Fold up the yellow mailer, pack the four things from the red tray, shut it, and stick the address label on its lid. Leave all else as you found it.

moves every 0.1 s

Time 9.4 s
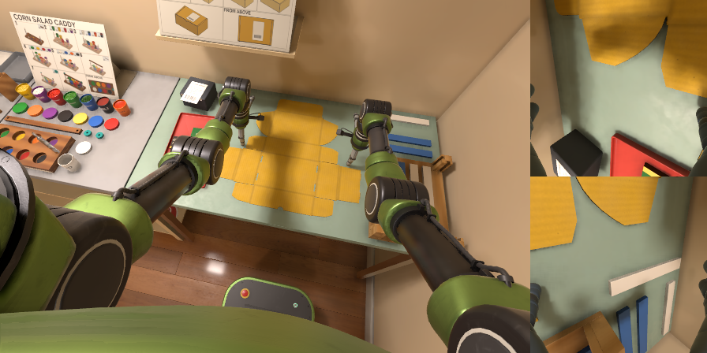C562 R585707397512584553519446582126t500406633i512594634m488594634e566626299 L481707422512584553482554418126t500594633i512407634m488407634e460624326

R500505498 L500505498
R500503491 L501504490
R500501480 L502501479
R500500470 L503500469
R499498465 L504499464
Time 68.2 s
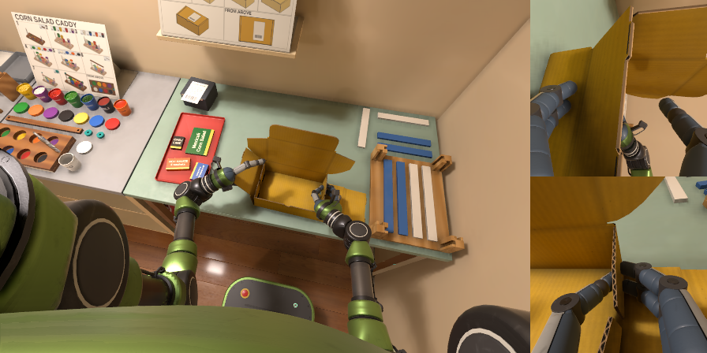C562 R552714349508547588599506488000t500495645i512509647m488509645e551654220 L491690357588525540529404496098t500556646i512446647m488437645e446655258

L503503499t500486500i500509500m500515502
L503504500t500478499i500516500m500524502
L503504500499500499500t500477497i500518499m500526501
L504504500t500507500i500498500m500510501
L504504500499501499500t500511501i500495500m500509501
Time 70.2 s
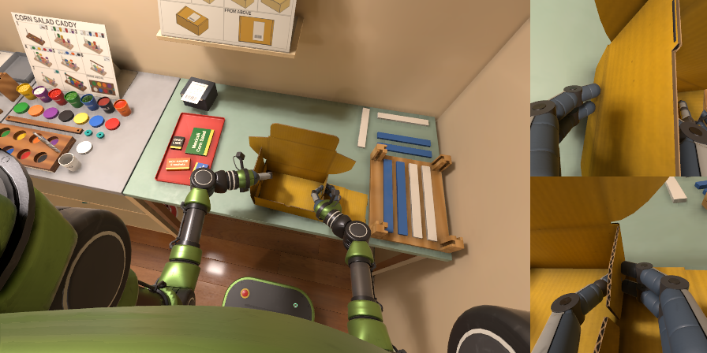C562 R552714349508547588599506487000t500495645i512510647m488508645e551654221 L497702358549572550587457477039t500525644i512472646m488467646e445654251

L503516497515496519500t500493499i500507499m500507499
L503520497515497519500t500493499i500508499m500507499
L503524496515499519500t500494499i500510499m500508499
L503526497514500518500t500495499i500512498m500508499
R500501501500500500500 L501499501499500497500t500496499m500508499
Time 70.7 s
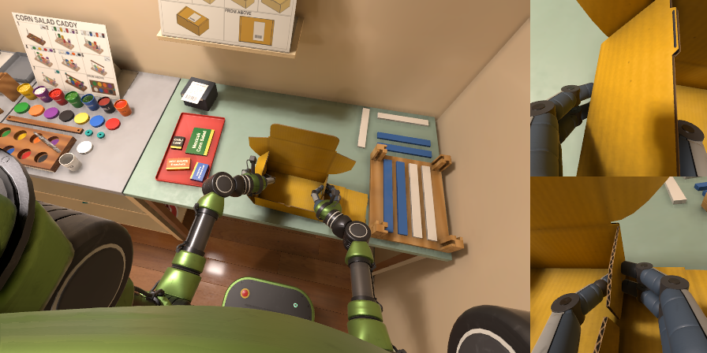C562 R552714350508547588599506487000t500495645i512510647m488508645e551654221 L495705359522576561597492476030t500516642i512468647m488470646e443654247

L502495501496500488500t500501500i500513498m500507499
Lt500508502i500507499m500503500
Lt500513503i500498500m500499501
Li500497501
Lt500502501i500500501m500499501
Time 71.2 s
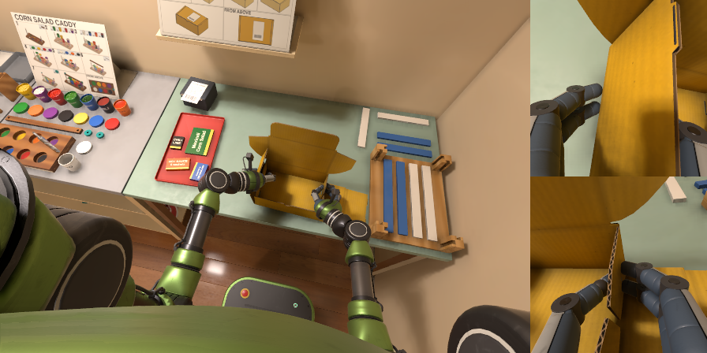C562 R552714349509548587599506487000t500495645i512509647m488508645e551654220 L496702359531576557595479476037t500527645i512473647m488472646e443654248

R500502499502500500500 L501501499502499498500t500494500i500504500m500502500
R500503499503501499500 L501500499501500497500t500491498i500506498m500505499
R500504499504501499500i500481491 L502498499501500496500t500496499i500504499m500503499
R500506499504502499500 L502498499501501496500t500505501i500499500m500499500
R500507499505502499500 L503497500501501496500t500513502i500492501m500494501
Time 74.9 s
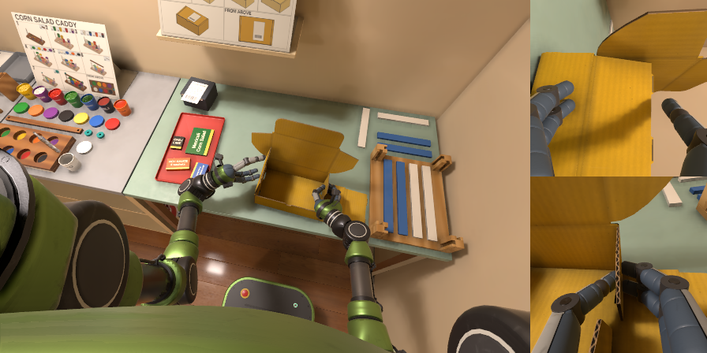C562 R554713350511546588599504486000t500495645i512510647m488508645e551654220 L493689359592516535519402494100t500559645i512442646m488442647e445655266

L499505502500509497500t500484501i500512501m500511501
L498506502500509497500t500476500i500519501m500519501
L499506502t500476498i500519499m500521500
L500505500t500481496i500517498m500521498
L501505500500501500500t500509499i500496499m500502499
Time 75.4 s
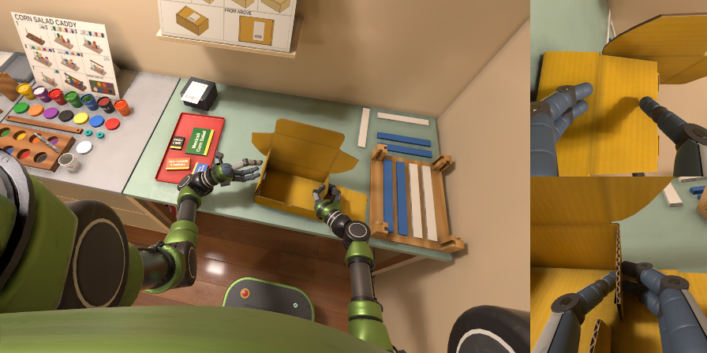C562 R554713349511546588599504486000t500495645i512510647m488508645e551654220 L492691360595513527516402492051t500530644i512465646m488460647e444654275

L502505499500501502500t500515501
L503505499501501504500t500508502i500496501m500500501
L505506499502500508500t500503501i500499501m500499501
L506506499502500509500
L505505498501500508500t500501500i500499500
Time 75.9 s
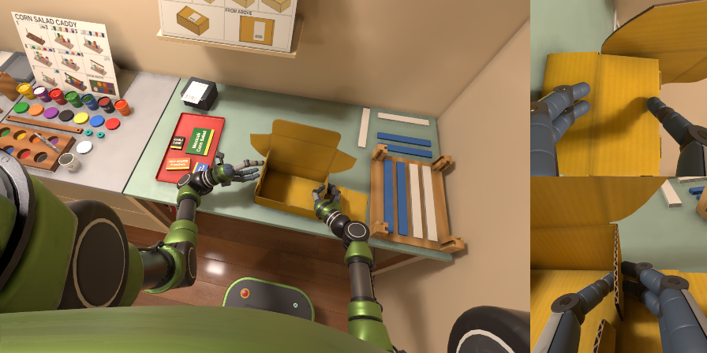C562 R554713350512546588599503485000t500495645i512509647m488509645e552654220 L492694360594519527523403490065t500542646i512460647m488459646e445654274

L504503498
hold
L503501499500500500500
hold
hold
L506505499502499508500t500499500m500501500
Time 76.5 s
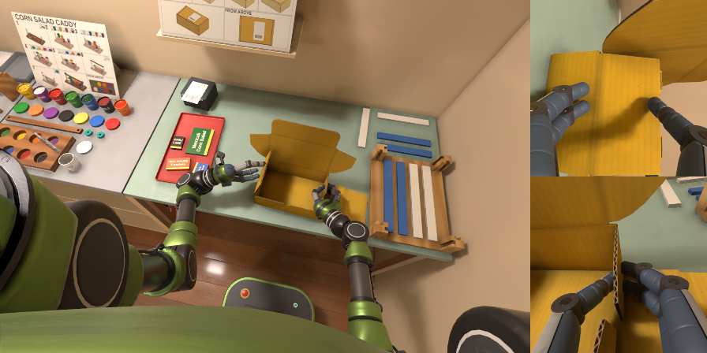C562 R553713350512546588599503485000t500495645i512509647m488509645e552654220 L493694360593523528527404489066t500542646i512459647m488459647e445654273

L508508499504498516500t500495500i500504500m500504500
L510510499506497521500t500486498i500511499m500511499
L510510499507497522500t500476495i500519497m500518498
L510510499508497523500t500474493i500521496m500520496
L510509499508497523500t500484495i500513497m500515497
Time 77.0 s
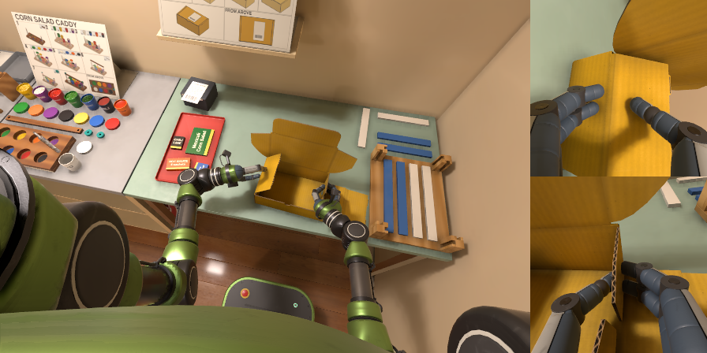C562 R554713350512546588599503484000t500495645i512510647m488508645e552654220 L495698360581547535555419481026t500518641i512478644m488472645e446655265

L510509498508496522500t500497500i500503500m500508499
L510509498508496522500t500509504i500493502m500500501
L510511498509496522500t500516505i500488503m500494502
L510511499509497522500t500514504i500492502m500495502
L508511499510496522500t500510503m500497502
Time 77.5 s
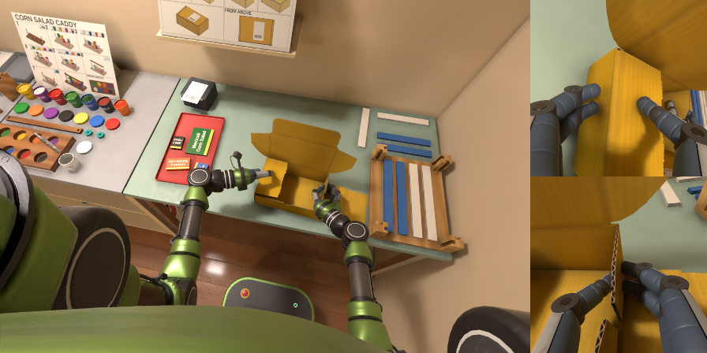C562 R553713350512546588599504484000t500495645i512509647m488508645e551654220 L498702360560565547580444476044t500531645i512471646m488470646e446655255

L505510499512496522500t500503501m500498501
L503510498513496521500t500493499i500504500m500504500
L503511499514496520500
L503512499513497520500m500504499
L502513500511498520500t500494499i500503499m500504499
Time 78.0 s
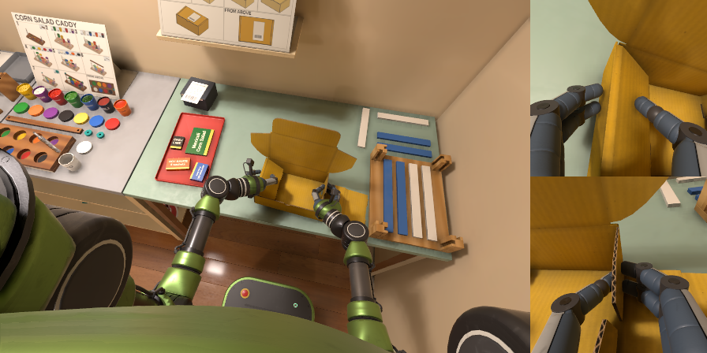C562 R553713350513546588599503484000t500495645i512509647m488508645e551654220 L499707360535569563594477473036t500527644i512474646m488473646e443654248

L501513501509499520500i500503500
L500512503507499518500t500496500m500503500
L499510503505499515500i500502500
L499508504503500511500t500496500i500502500m500502500
L499506504502500507500t500495499i500503499m500503499
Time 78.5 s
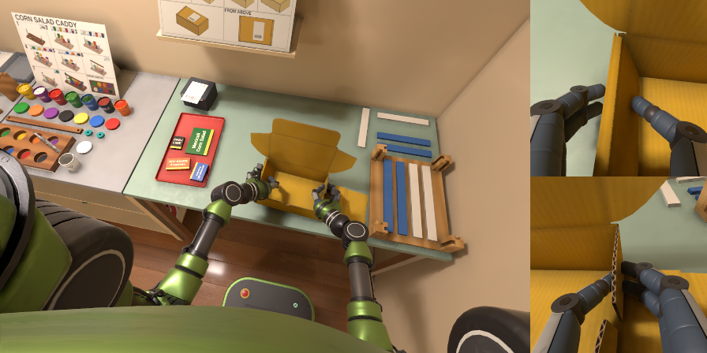C562 R553713350512546588599503484000t500495645i512509647m488508645e551654220 L498711361519569570596502473029t500523644i512478646m488476646e441654247

L499504504t500495499i500504499m500504499
Lt500494499i500505499m500505499
L499502503t500494499
Lt500493498i500504499m500504499
Lt500493498i500505499m500505499
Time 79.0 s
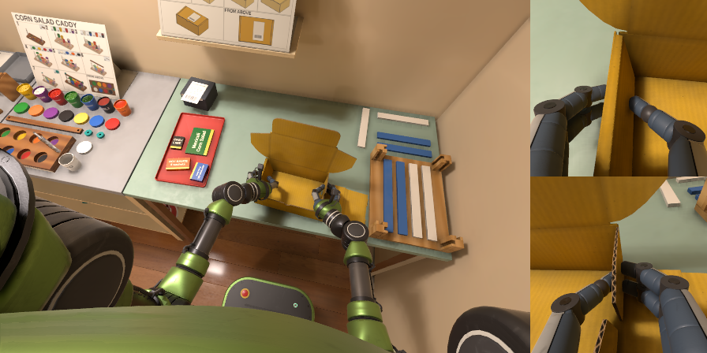C562 R553713350512546588599504484000t500495645i512509647m488508645e551654221 L498712361517569571596504473020t500519644i512482645m488482645e442654248

Lt500492498i500505499
L498501502499500497500t500491498i500506499m500504500
L497501503498500492500t500490497m500504499
L496501503496500488500t500489496i500507498m500505498
L495501503496500485500t500487496m500506498
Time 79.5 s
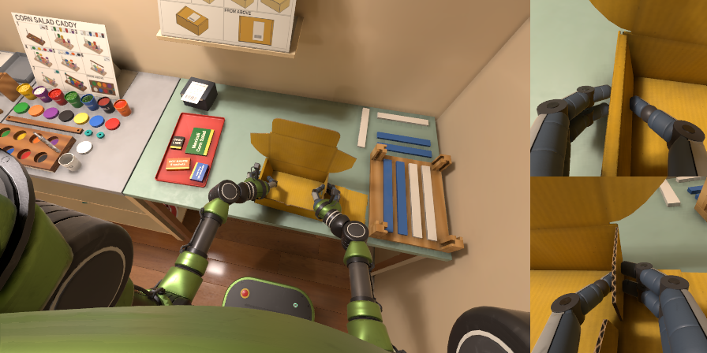C562 R553713350512546588599504484000t500495645i512509647m488509645e551654221 L497712361524569568596494472018t500520644i512485645m488484644e442654248

L494501504496500484500t500486495i500506498
L494500504496500484500t500485495
L494500504497500487500t500483494m500506499
Lt500482493m500507498
L498499504500499500500t500481492i500504499m500508498
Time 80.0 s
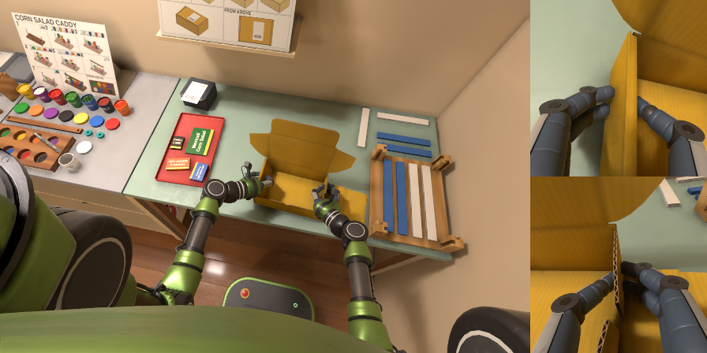C562 R553713350513546588599503484000t500495645i512509647m488509645e551654221 L496713361537567565593476472018t500521645i512488644m488484644e444654250

L500499504503499508500t500480492
L501499504504499515500t500479491i500504499m500509497
L502500504505499518500i500505498
L502500504505498515500t500479491i500507498m500510497
L500500504503499509500t500479491i500509497m500511496
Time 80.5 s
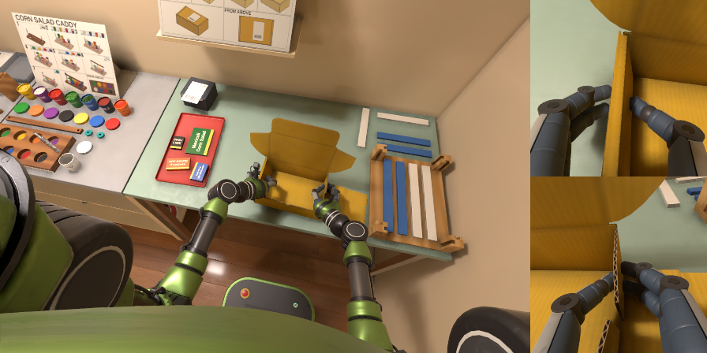C562 R553713350513546588599503484000t500495645i512509647m488509645e551654221 L497712362522569569596497473017t500518643i512485645m488484645e442654249

Lt500479491i500511496m500512496
Lt500479491i500513495m500512495
Lt500478491m500513495
hold
Lt500489496i500507498m500507498
Lt500500499i500500501m500500501
Lt500501500i500498500m500498500
Lt500501500
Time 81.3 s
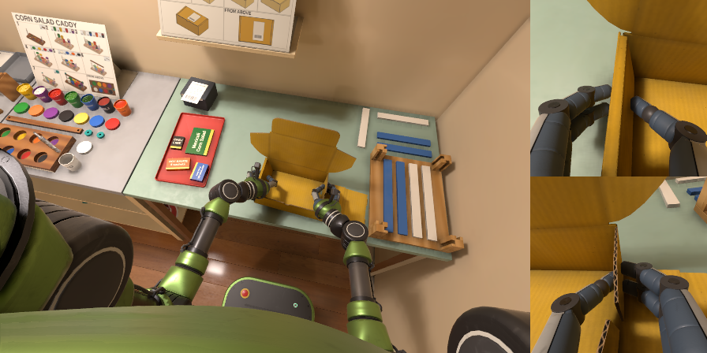C562 R553713350513546588599503484000t500495645i512509647m488509645e551654221 L497712362521569569596498473020t500521643i512484646m488484645e442654249

L501502502498500502500t500499500
L503505501494499504500
L505507501490499506500t500497500
L506509500488499507500t500497500
L506507500490500506500t500497499i500501500m500501500
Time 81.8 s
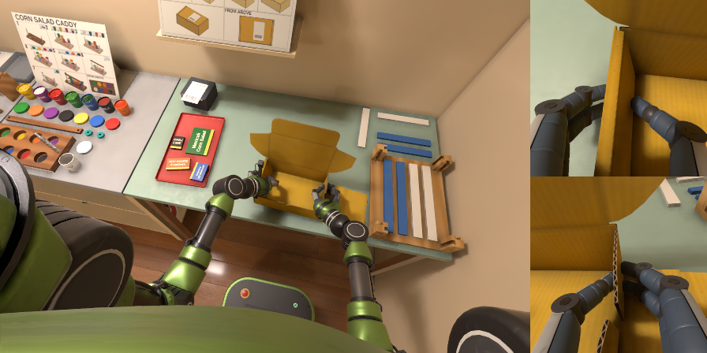C562 R553713350513546588599504484000t500495645i512509647m488509645e551654220 L498714362516576563596502473023t500521644i512482645m488482645e444655252

L504505499493500504500t500497499
Lt500497499i500504499
Li500505499m500504499
Lt500495500i500506499m500505499
L501502500t500487496i500513496m500512497
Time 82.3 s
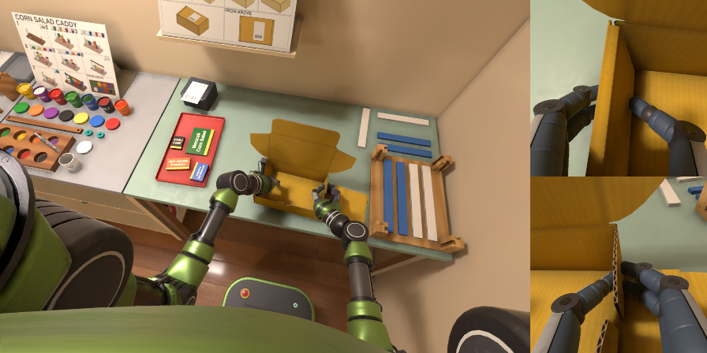C562 R553713350513546588599504484000t500495645i512509647m488509645e551654220 L499715362513580558596504473023t500520644i512480646m488480646e444655255

Lt500480491i500519493m500518493
Lt500481491
Lt500480492i500519493m500519494
L501502499t500482493i500519493m500518494
Lt500485493
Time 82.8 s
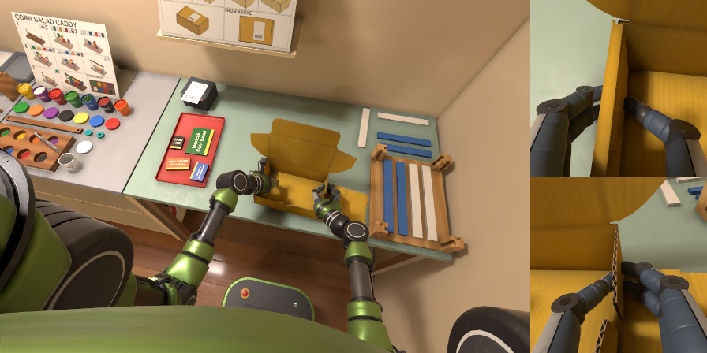C562 R554713350512546588599503484000t500495645i512509647m488509645e552654220 L499715362512580558596504474010t500511641i512484645m488484645e445655255

Lt500488495
L502501498500501499500
L501501498498501494500m500515494
L499501499497501489500
L497500499496501485500t500488494i500518493m500518493
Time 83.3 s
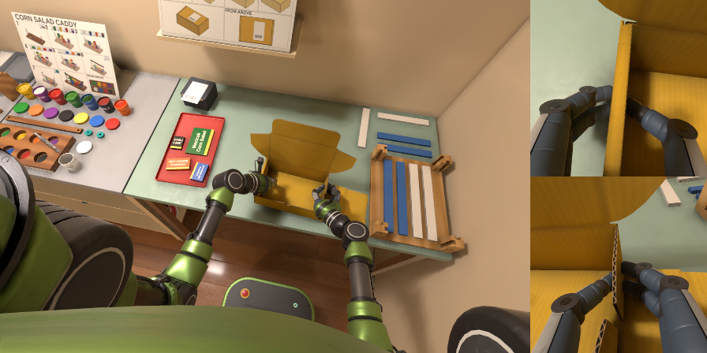C562 R553714350512546588599504484000t500495645i512509647m488509645e552654220 L498716362519580557596496473005t500509641i512488644m488487644e445655255

L497500500495501483500t500488495i500516494m500517494
L496500500495501482500
L496500501496501483500t500487494i500513495
L498500501497500488500t500485493i500511496m500515494
L499500500500500495500t500484492
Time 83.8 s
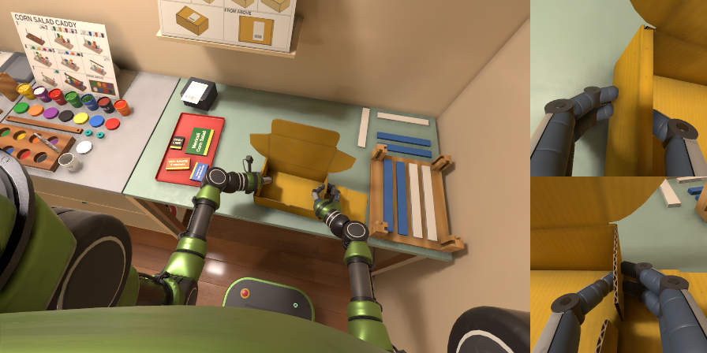C562 R553713350512546588599503484000t500495645i512509647m488509645e551654220 L496715363537578551593474473005t500512643i512492644m488489644e446655257

L501500500504499504500
L503500499508498512500
L504500499511498516500
L504499499511498517500
L503499500508499511500
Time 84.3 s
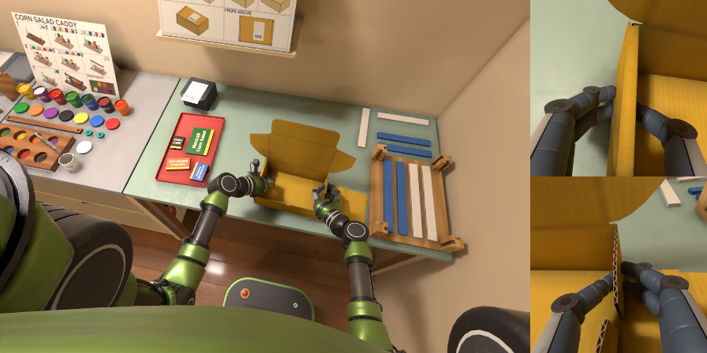C562 R553713350512546588599503484000t500495645i512509647m488509645e551654220 L497715362521576562596496473004t500511642i512490645m488489644e444655253

Lt500483492i500513494m500515494
Lt500489495i500510496m500511497
L501500500t500491496i500509496m500509497
hold
Lt500490496i500509496
hold
L501500500501500500500t500494498i500506498m500506498
L501499500503500500500t500497499i500504499m500504499
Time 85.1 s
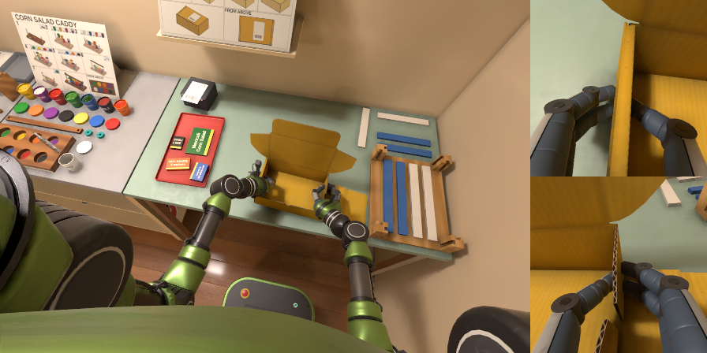C562 R553713350512546588599504484000t500495645i512509647m488509645e551654220 L497715362519575564596498473005t500511643i512489645m488489645e444655252

L501499500505500499500t500498499i500502499m500502499
L501499500506500498500t500499500i500501500m500501500
L500500500506500498500t500500499i500500499m500499500
L500501500505500499500
L501504500m500501499
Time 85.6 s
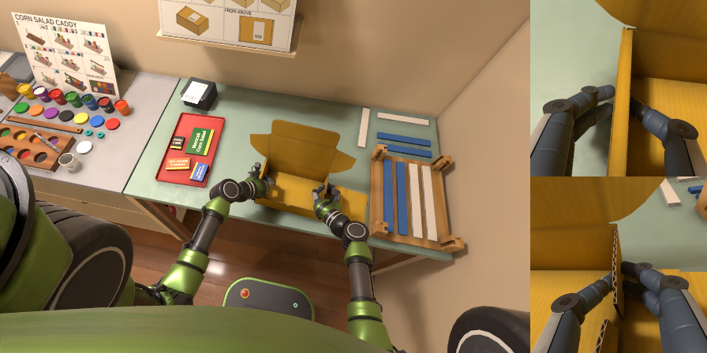C562 R553714350512546588599504484000t500495645i512509647m488509645e551654220 L497715363520570569596498473008t500512643i512488645m488487645e443654250

L501508499
L501510499501499501500t500499500i500501500
L500512499
Lt500500501i500502500m500501500
L500511500t500493498i500508497m500507498
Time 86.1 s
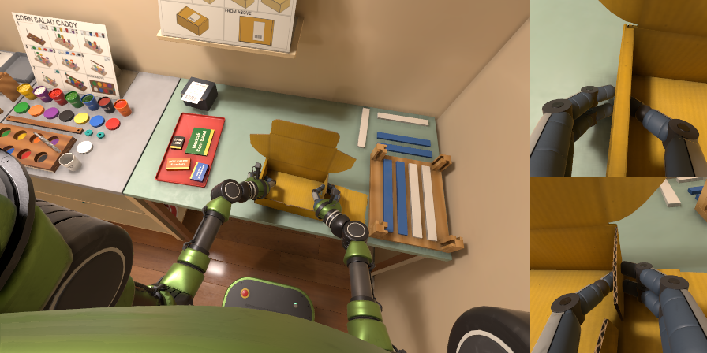C562 R553714350512546588599503484000t500495645i512509647m488509645e551654221 L497716363519571568597500474008t500513643i512488645m488487645e443654251

L501510500t500484493i500514494m500514495
Lt500483491i500515493m500515494
Lt500482491i500516493m500515494
L501510500
L501513500505500499500
L501518500507500499500
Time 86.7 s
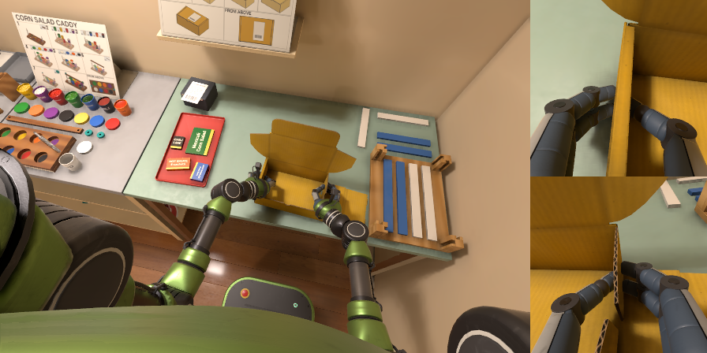C562 R553713350513546588599503485000t500495645i512509647m488509645e551654221 L497716363518571568597500474004t500511642i512490645m488490645e443654251

L501520500508500499500
R500501502500500500500 L500501502500500500500
hold
hold
R500500501
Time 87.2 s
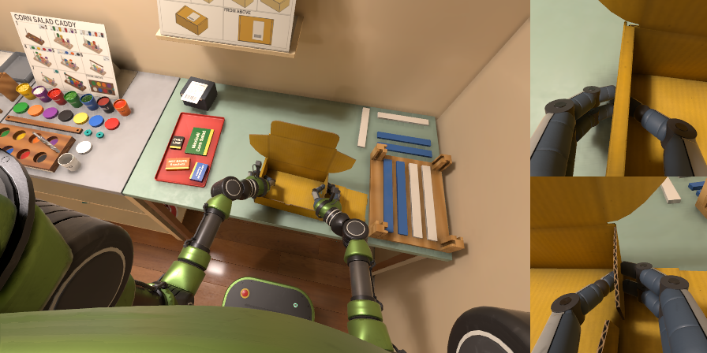C562 R553713350513549587599503484000t500495645i512509646m488509645e551654220 L497715363518573566597500474004t500511643i512490645m488490645e443654251

hold
hold
R498505498505500501500 L500498496503501499500t500488495i500510496m500510496
R498509496507500502500 L500494494503503499500t500497499i500503499m500502499
R498509496507500502500 L500490495t500501500i500499500m500499500
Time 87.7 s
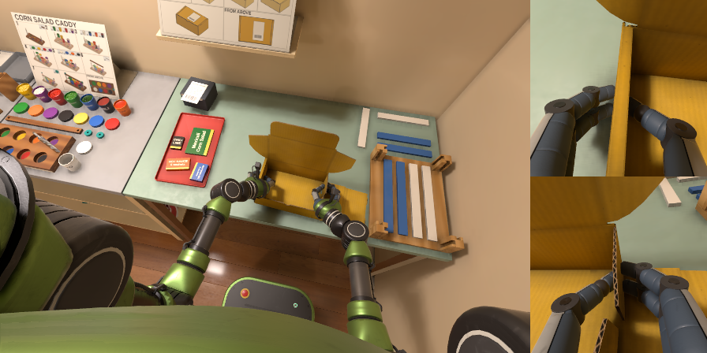C562 R553713350512546588599505484000t500495645i512509646m488509645e551654220 L496715362519571568596500473005t500511643i512489646m488489645e443654249

L500488497t500503500i500499500m500498500
L500492498t500504500i500498499m500498499
R498509496 L500496499501500500500t500506500i500494499m500495499
L500499500501500500500t500507501i500492500m500493500
Lt500506502i500493501m500494501
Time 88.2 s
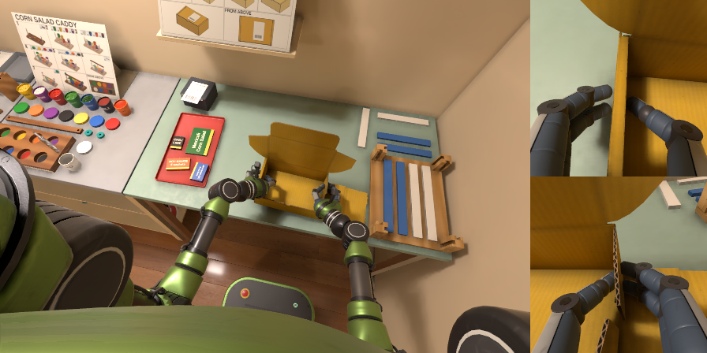C562 R553713350512545589599503485000t500495645i512509646m488509645e551654221 L497711362520569569596500472018t500518643i512483645m488483645e442654248

Lt500504502m500496502
hold
Lt500502501
Lm500499500
L501500500
L501497500t500502500i500498500m500498500
L501483500498500501500
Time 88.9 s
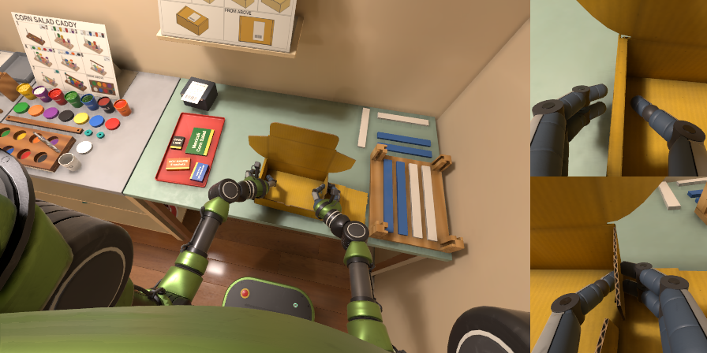C562 R553713350512545589599503485000t500495645i512509646m488509645e551654220 L497711362520569569596500472027t500523646i512479646m488478647e442654248

L501467500495499501500t500504500i500496500m500497500
L503455499493499502500t500503500m500497500
L506454497493499502500t500503500i500497500m500497500
L512468493494500502500
L517486491495500501500
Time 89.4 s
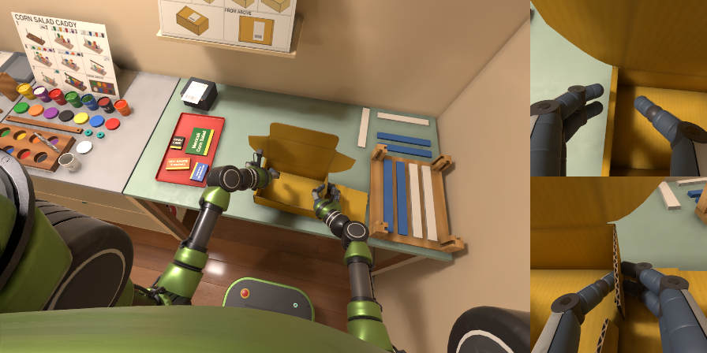C562 R553713350512545589599503485000t500495645i512509646m488509645e551654220 L498695360518575563596500473036t500527646i512475646m488475647e442654249

L515504492496500501500
L509514496
L503519499
L501520500
L500519499
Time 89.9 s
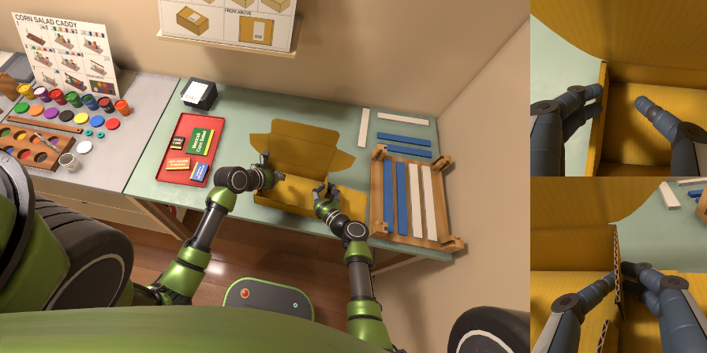C562 R553713351512545589599503485000t500495645i512509647m488509645e551654221 L502697359517577562596501473036t500527646i512474646m488475645e442654250

Rt500518490i500485493m500485494 L501516497i500499500m500498502
Rt500506497i500495498m500495498 L507506494498503501500m500498503
Rt500499500i500501500m500501500 L513498490497506503500t500504500i500496500m500493504
Rt500498500i500502500m500502500 L518498487495507505500
Rt500501500i500500499m500500499 L521502486495507505500t500505500i500495500m500496502
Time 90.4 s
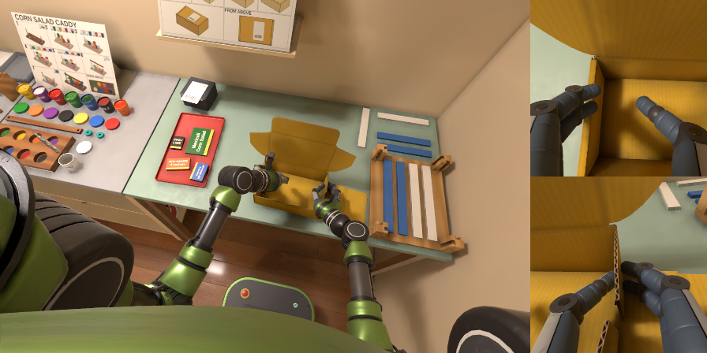C562 R553713350513544589599502485001t500493645i512511647m488511646e551654220 L506697356516579560594505468043t500530646i512471646m488468647e442654251

Rt500500499i500501500m500501500 L521511486494506505500t500504500i500496500m500498500
R498509495503500503500t500497499i500503500m500504500 L519523485492505505500m500499499
R498497497499500504500t500483500i500513500m500514501 L515532486491504505500
R498483498494501505500t500491500i500504500m500506501 L511537487491503505500m500500499
R498467500491501503500t500488501i500509500m500510501 L505538489492502504500
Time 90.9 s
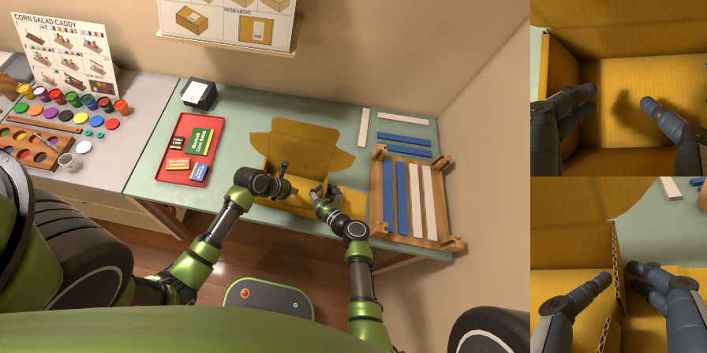C562 R553712349511550586598507484020t500482645i512518647m488520646e551654219 L513707349513586549591509460049t500534646i512468646m488467647e444655256

R498460499486502501500t500496500i500504500m500505500 L500535492494501503500
R498461496483503501500t500488500i500513500m500513500 L498529494
R499466495482504501500i500509500m500508500 L498521497
R500477496488503501500m500505500 L498512499499500500500
L497511499
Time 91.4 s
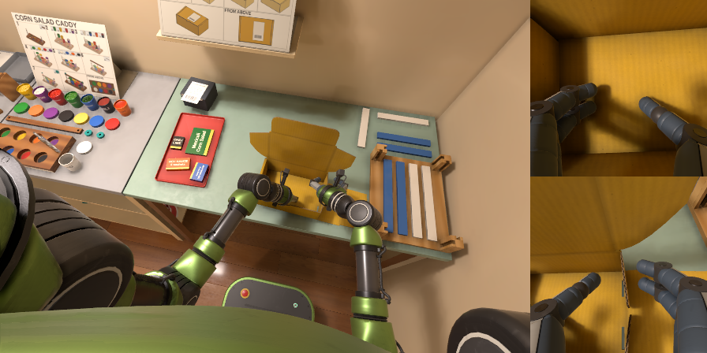C562 R552697348512569571598505479043t500470645i512529647m488530647e552654220 L513717348512589545591508459048t500532645i512468646m488467646e445655259

Lt500502501
hold
Lt500503501
Lt500503502m500501501
hold
Lt500504502
R500501502
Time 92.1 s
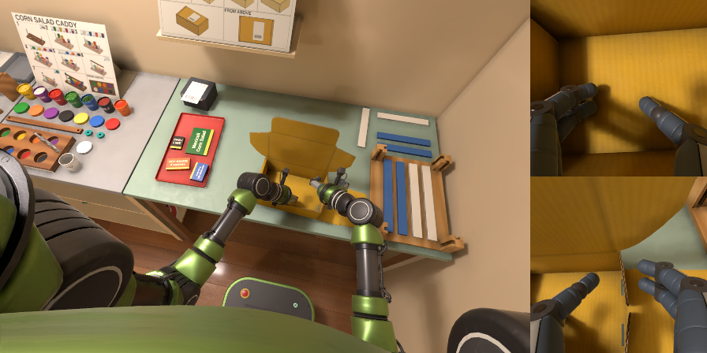C562 R552696348512570571597505478044t500469645i512530647m488530647e551654220 L513717348513589544591508458048t500532645i512468646m488467647e445655259

hold
hold
R500500501499500500500 Lt500505501
hold
hold
